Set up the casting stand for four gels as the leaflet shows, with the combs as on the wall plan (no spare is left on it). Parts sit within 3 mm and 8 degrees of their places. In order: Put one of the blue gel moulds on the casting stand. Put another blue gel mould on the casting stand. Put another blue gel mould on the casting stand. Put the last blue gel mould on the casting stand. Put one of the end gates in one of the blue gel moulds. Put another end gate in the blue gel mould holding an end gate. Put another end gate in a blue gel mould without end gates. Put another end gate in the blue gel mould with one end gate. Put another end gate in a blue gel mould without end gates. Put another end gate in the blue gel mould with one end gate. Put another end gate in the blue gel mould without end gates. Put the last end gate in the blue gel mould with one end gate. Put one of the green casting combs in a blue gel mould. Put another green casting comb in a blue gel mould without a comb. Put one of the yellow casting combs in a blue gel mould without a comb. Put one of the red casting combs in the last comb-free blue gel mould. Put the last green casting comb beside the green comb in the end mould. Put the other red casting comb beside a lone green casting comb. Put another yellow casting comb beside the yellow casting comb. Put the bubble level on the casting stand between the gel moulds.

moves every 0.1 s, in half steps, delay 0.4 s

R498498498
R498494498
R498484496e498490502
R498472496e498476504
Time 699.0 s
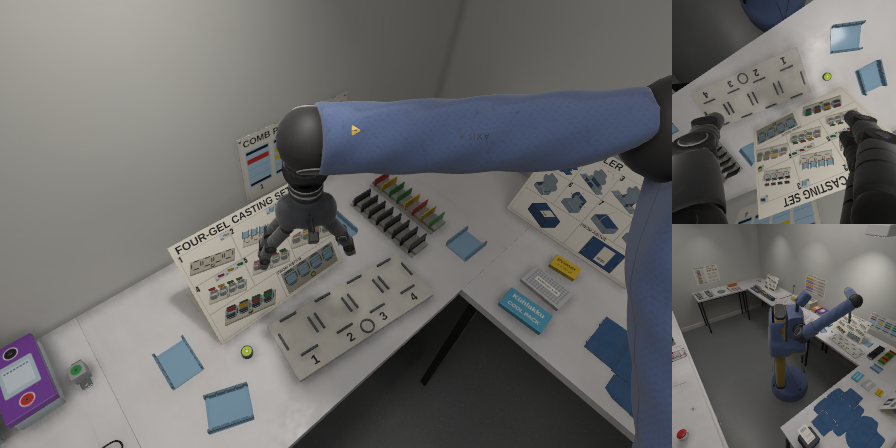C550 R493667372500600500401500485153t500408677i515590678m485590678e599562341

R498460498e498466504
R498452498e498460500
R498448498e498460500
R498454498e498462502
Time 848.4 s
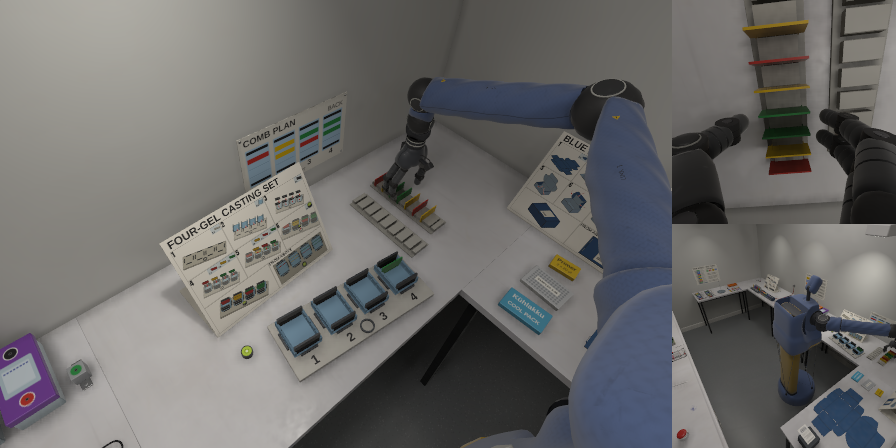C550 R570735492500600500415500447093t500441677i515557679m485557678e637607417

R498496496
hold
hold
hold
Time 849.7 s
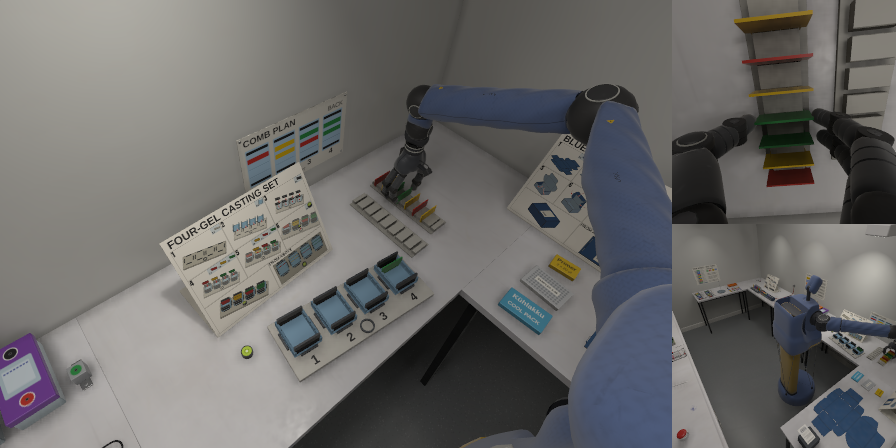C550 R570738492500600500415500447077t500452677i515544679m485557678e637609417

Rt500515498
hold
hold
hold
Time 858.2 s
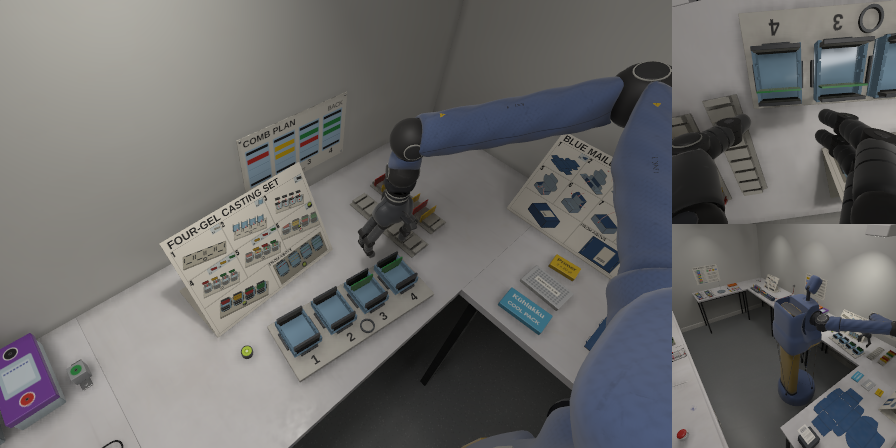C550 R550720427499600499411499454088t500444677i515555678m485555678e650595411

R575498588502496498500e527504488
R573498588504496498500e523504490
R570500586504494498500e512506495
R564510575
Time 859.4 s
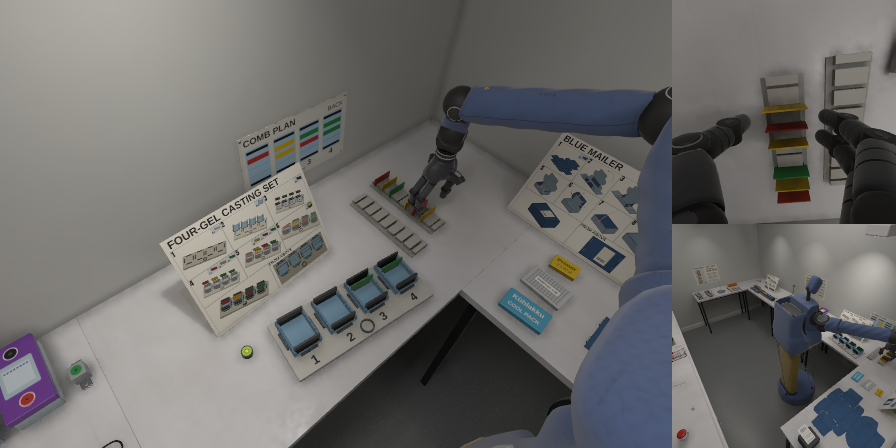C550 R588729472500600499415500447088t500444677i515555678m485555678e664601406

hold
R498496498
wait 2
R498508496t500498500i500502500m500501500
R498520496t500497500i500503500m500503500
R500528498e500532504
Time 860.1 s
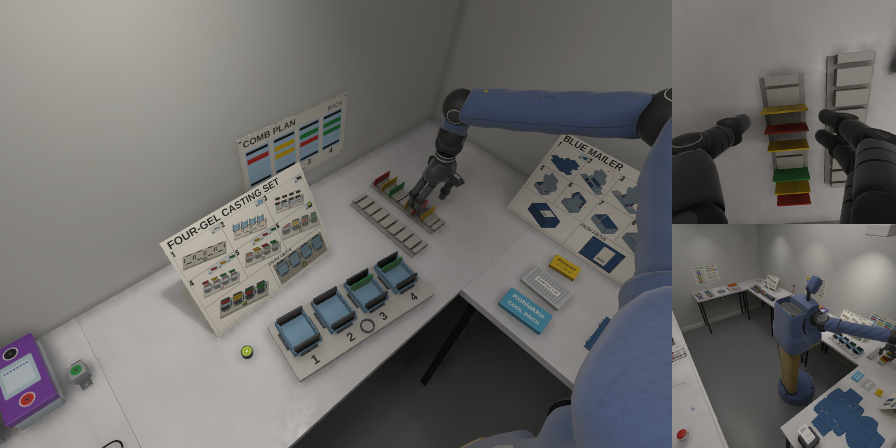C550 R588729472500600500415500447088t500444677i515555678m485555678e664601406

R500528496m500502500e500536504
R500524496e494522506
R498514498
R500506496
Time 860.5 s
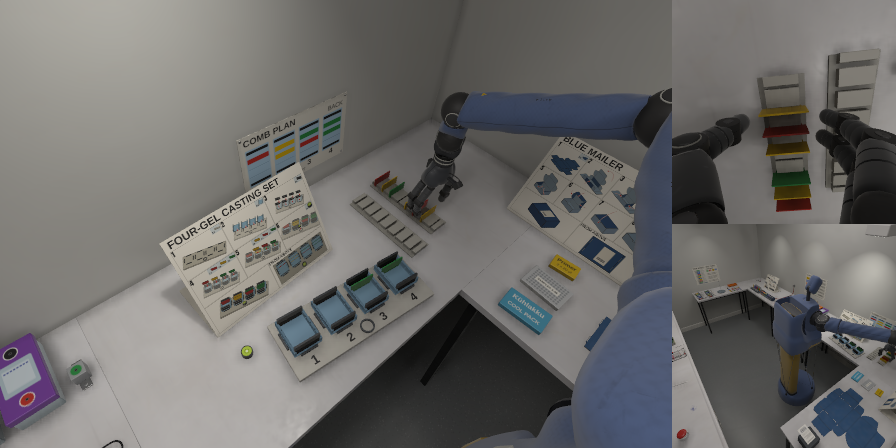C550 R587733472500600500415500447093t500442677i515557678m485557678e664605407

hold
hold
hold
Rt500513500i500488500
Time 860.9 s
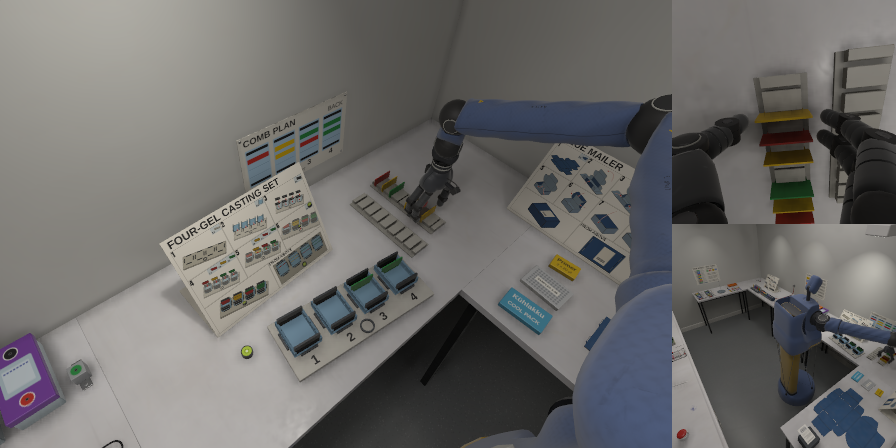C550 R588738472500600500415500447094t500441677i515557678m485557678e663607407

hold
Rt500510500i500488500
Ri500490500
Rt500502500i500490500
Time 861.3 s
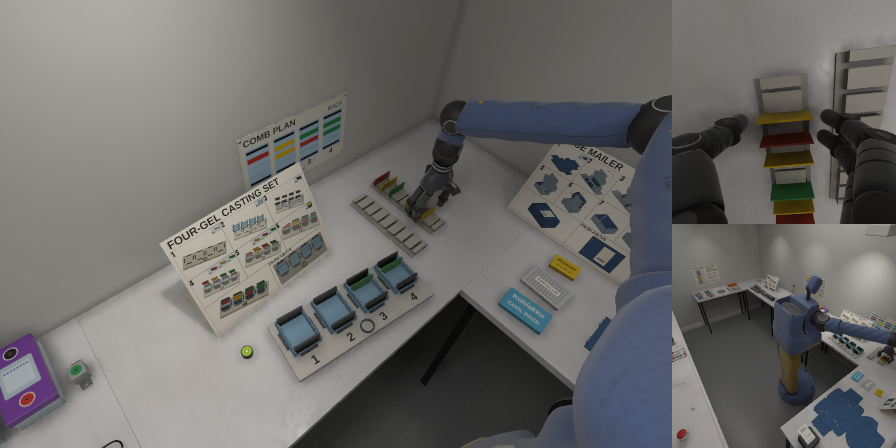C550 R588738472500600500415500447090t500444677i515555678m485557678e664607407

Rt500504500i500489500
Rt500507499i500488499
Rt500509499i500487498
Rt500511498
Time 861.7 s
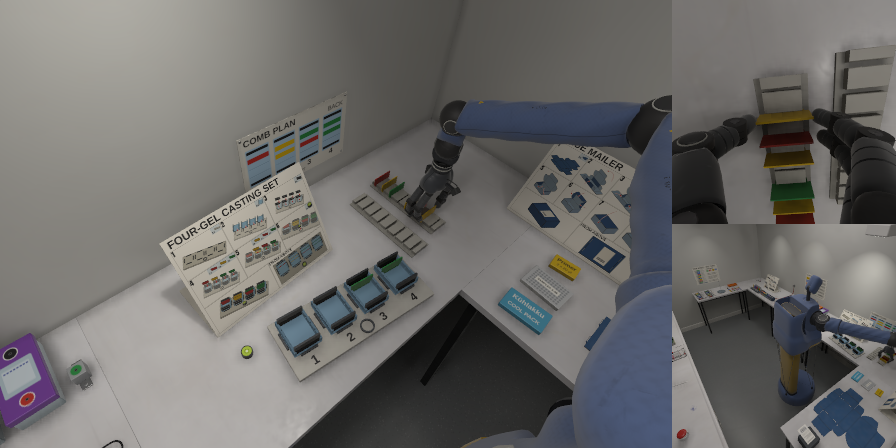C550 R588738472500600500415500447077t500452677i515544678m485557678e664607407

Rt500512498
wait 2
R498474498
R498448496
R495420492
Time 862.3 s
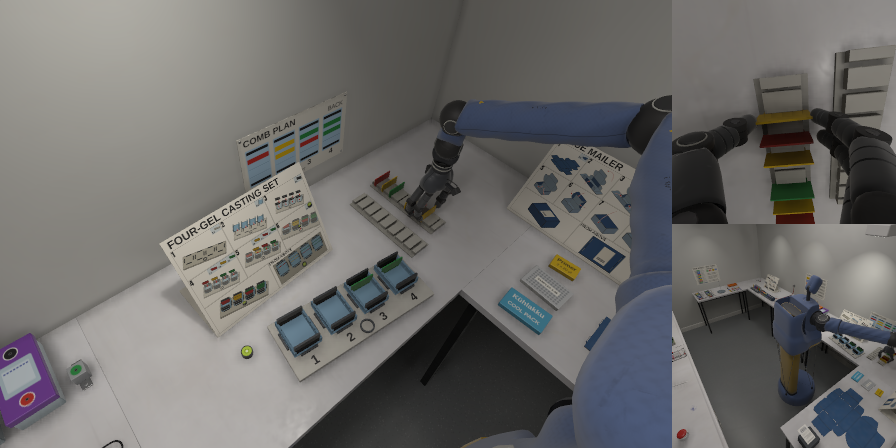C550 R588738472500600500415500447075t500453676i515544679m485557678e664607407

R485404483e507466492
R461418459500502498500e492466499
R437444433e481480507
R422472420500504498500e473490512
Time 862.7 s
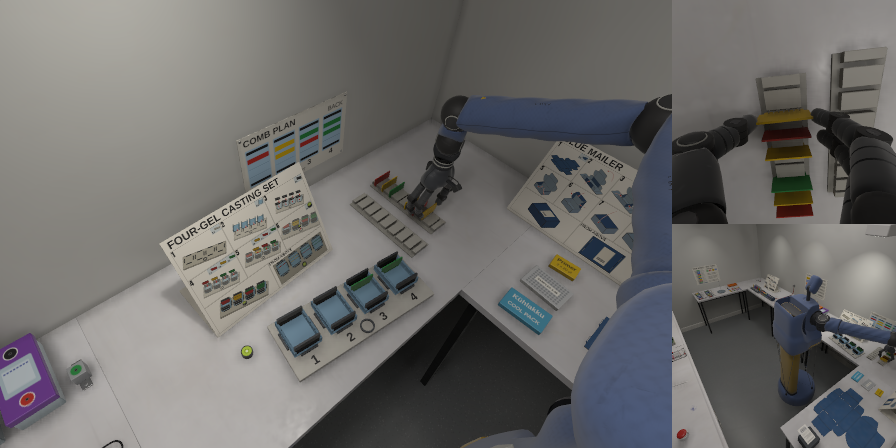C550 R588731471500600500415500447075t500453676i515544679m485557678e666604405

R419490413500504498500e463494517
R419498411500504498500e458496519
R419498411500504498500e454496520
R421496412e446500522
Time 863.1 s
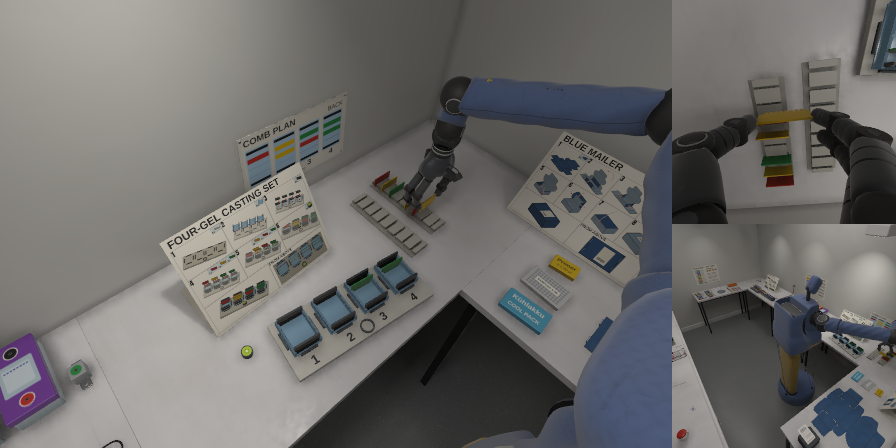C550 R577716461500600501414501448075t500453676i515544679m485557678e664598406

R419496411498502500500e444496522
R419498411500504500500e434498523
R419498411500504498500e428490522
R419498411500504500500e414466517
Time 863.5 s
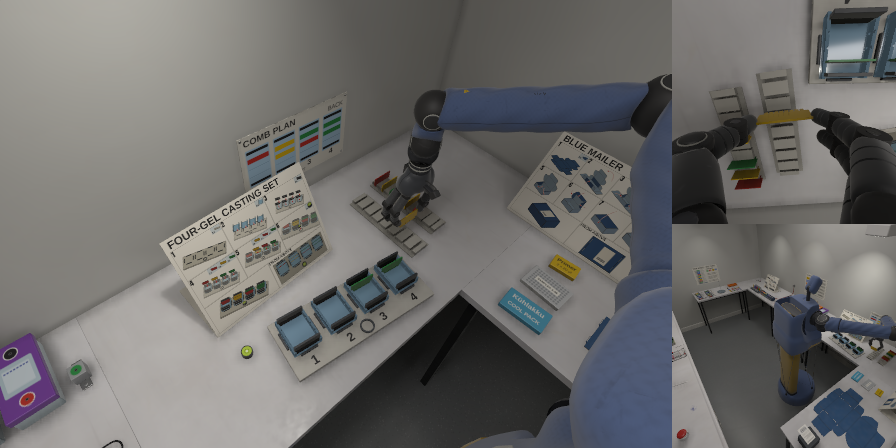C550 R560715442503600502413503451075t500453676i515544679m485557678e654596410

R419496411500504500500e413464515
R421494414498504500500e411486515
R421496414498504500500e411500515
R421498414500504500500e407502513
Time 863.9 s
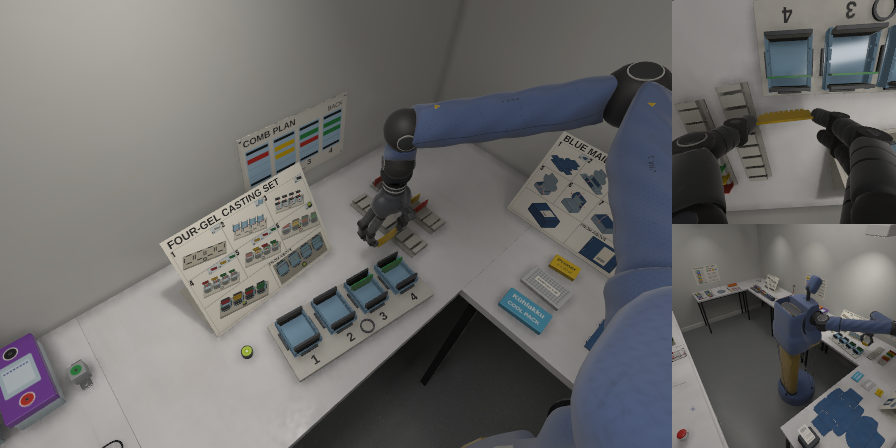C550 R541716423504600503411505454075t500453676i515544679m485557678e636592415

R421500412500502498500e397498508
R422508418500502498500e399508506
R430518424500504500500e407516503
R456538448
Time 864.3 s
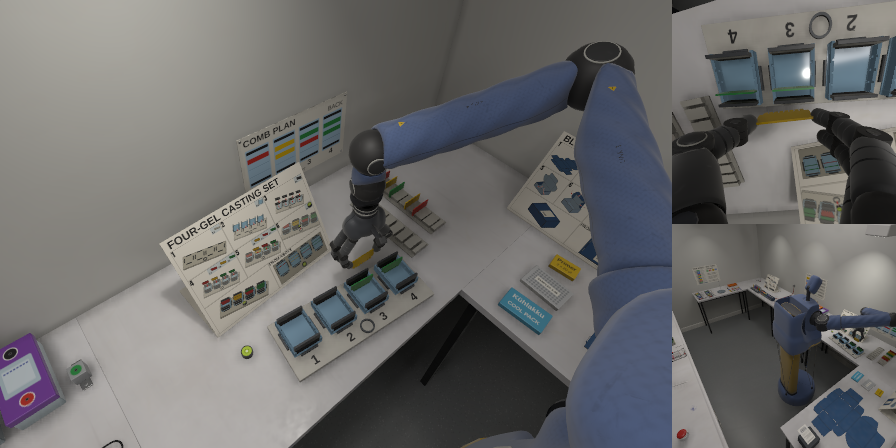C550 R523715404505600503410506457075t500453676i515544679m485557678e614589418

R480550474
R495544490
R498530496
R500514498
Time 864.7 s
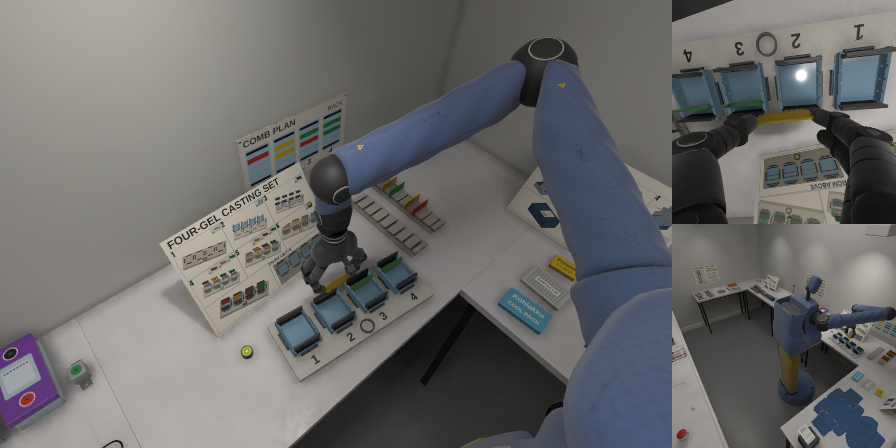C550 R507719387507600504409507459075t500453676i515544679m485558678e592591419

R500502498
hold
hold
hold
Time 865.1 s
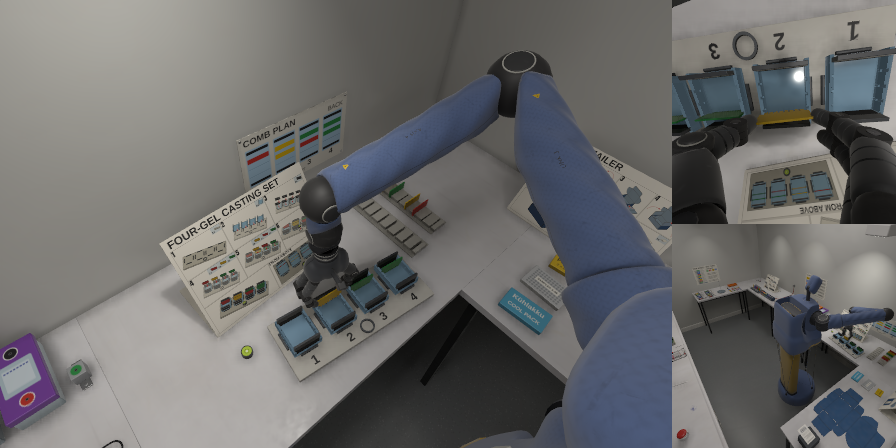C550 R506728385506600503409507459075t500453676i515544679m485558678e590597419

hold
hold
R500498498
hold
hold
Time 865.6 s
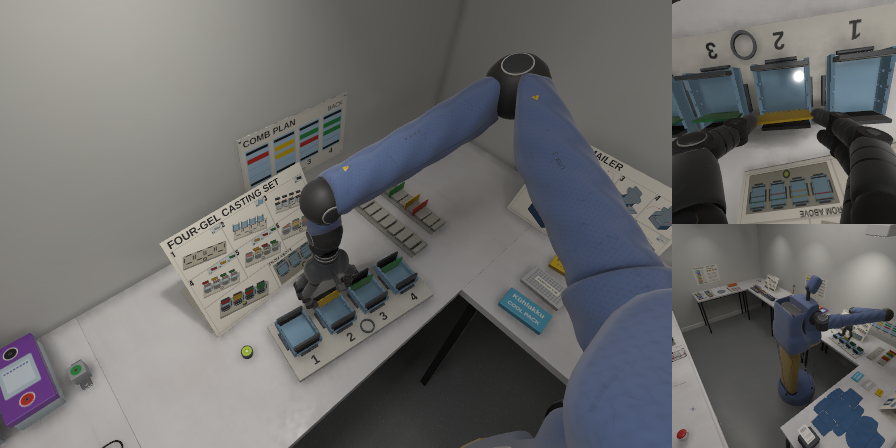C550 R506728385506600503409507459075t500453676i515544679m485558678e590597419

hold
R500500496
R500502494
R500504494502502500500
R500506496
R498504496
R496502496
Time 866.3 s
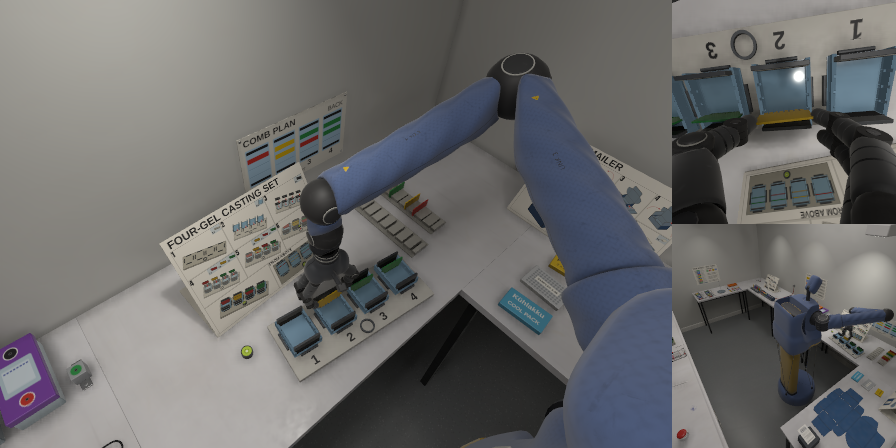C550 R506729385506600503409507459075t500453676i515544679m485558678e590597420

R496502496
R498502496498500502500
R502504498498500506500
R504506500495500508500
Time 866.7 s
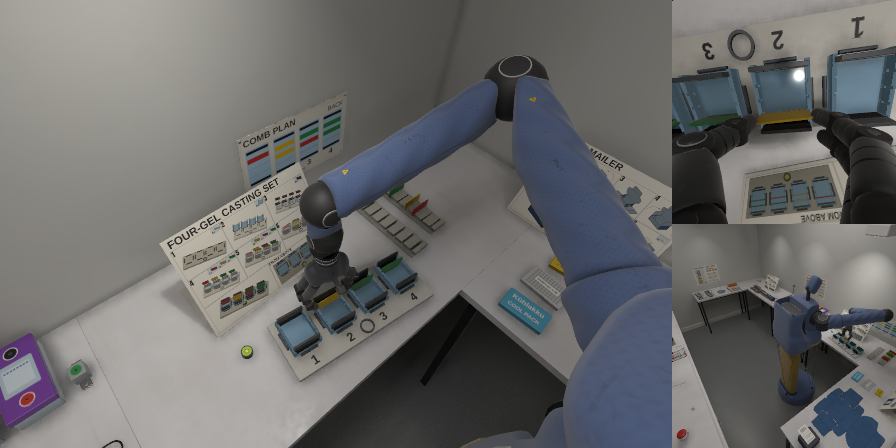C550 R506730385506600504409507460075t500453676i515544679m485558678e590598420

R504508500495500508500
R502508500496500506500
R500506498498500504500e516506501
R500502498
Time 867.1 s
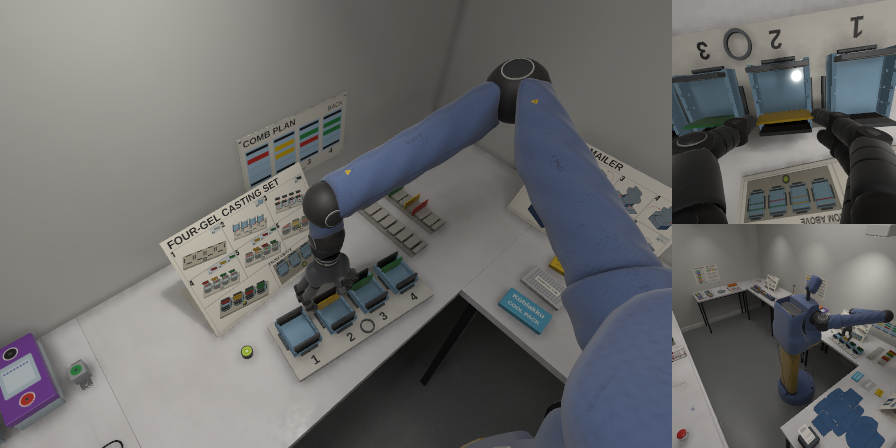C550 R506732385502600501409502460075t500453676i515544679m485558678e594600420

hold
hold
Rt500501500i500496500
Rt500501500i500499500
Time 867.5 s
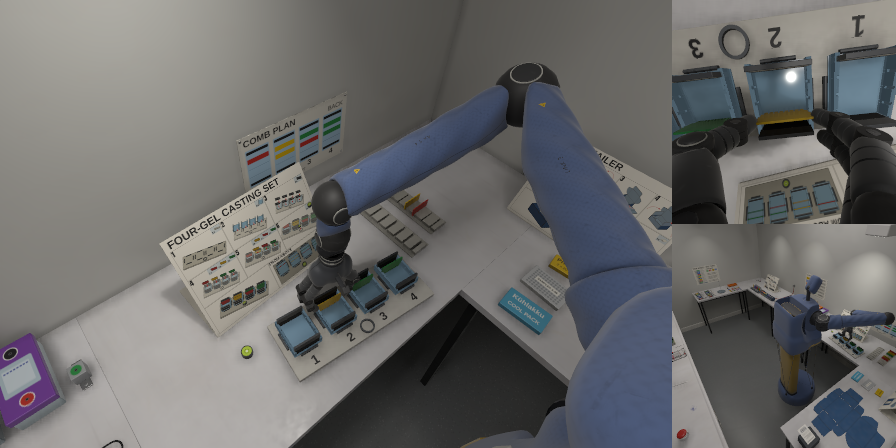C550 R507734385500600499409499460075t500453676i515544679m485558678e597602421

Rt500499500i500501500m500501500
Rt500498500i500502500m500503500
Rt500497500i500503500m500504500
Rt500493500i500506500m500506500
Rt500493500i500508500m500502500
Rm500498500
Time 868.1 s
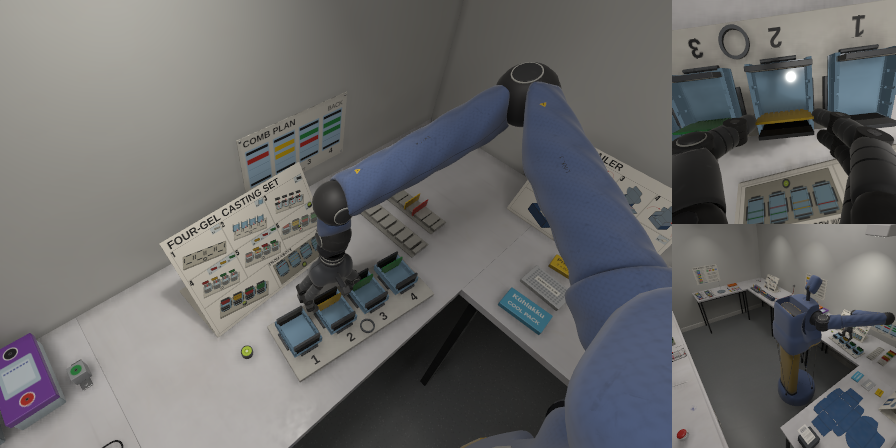C550 R507734385499600499409499460079t500452676i515547679m485558678e597602421

R498492496i500503499m500495500
R498470496m500494500
R506448504m500494500
R522434528500498500500m500496500
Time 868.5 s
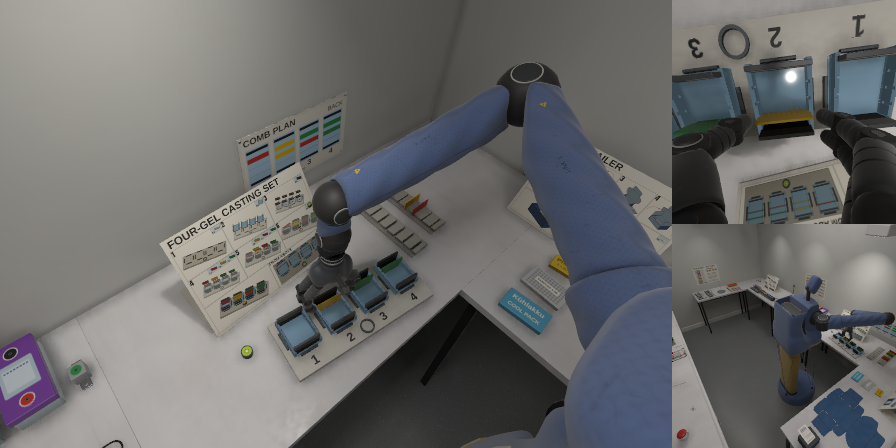C550 R507734385499600499408499460091t500445676i515554679m485562678e597602421

R542436549e571462492
R559460571500498500500e587474491
R570486586500496498500e595498493
R575496592500496498500e593504489
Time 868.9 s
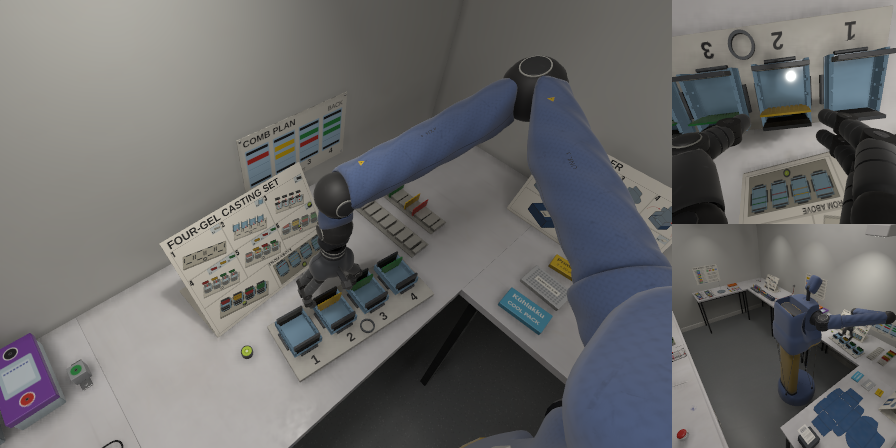C550 R510722389499600500409499459088t500444676i515554678m485555678e603596420

R575498594502496498500e587504487
R575498590502496498500e581508486
R573496590502496498500e573506486
R573496590502496500500e568506483
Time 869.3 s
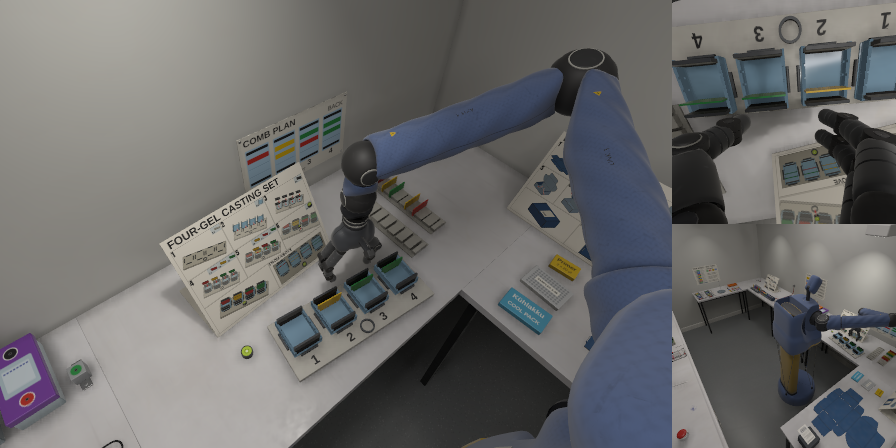C550 R524719406499600499410499457088t500444676i515554678m485555678e623593418

R575498590502496500500e562508483
R575498590502496498500e553508484
R573498590502496498500e541510487
R573496590502496498500e535508489
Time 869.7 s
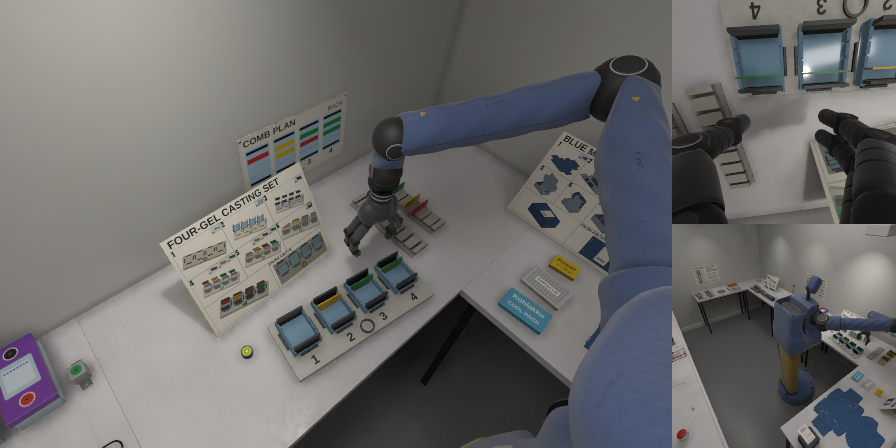C550 R541719427499600499411499454088t500444676i515554678m485555678e641594414

R573496592502496498500e529506490
R573496590e525510492
R573498590502496500500e519508493
R571502588e510508497
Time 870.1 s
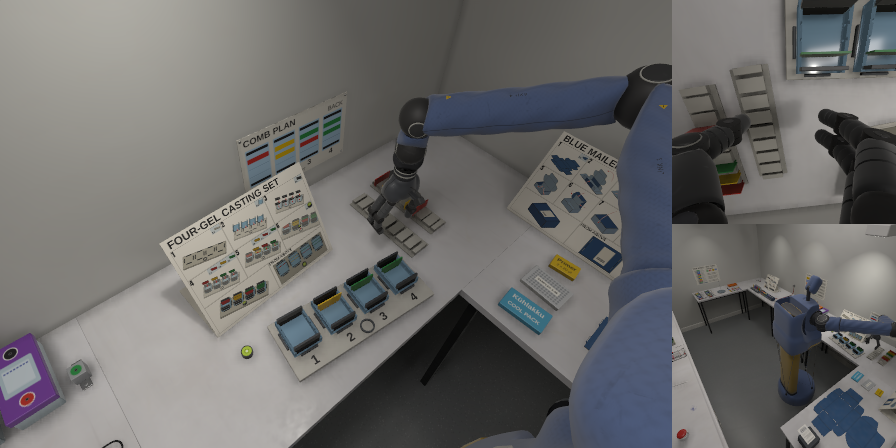C550 R558719448500600499413499451088t500444676i515554678m485555678e652595410

R564510579502496498500e504512500
R548526558e494516506
R529538534
R513534515
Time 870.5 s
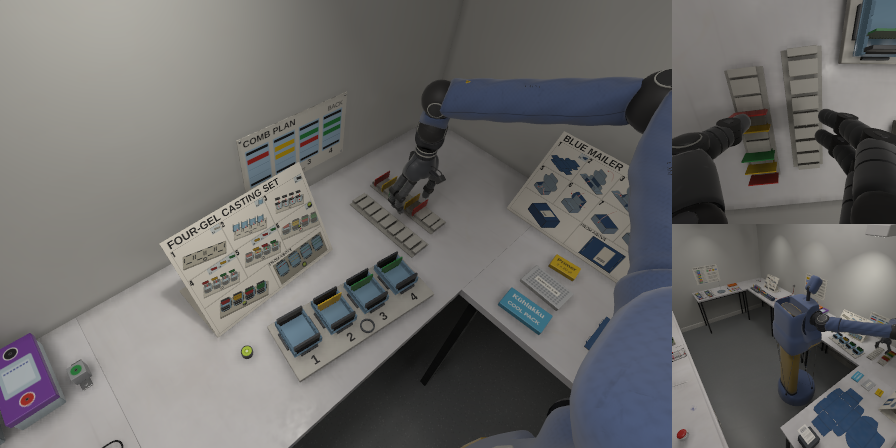C550 R574720469499600499414499448088t500444676i515554678m485555678e657596409

R502524500
R498510496
hold
hold
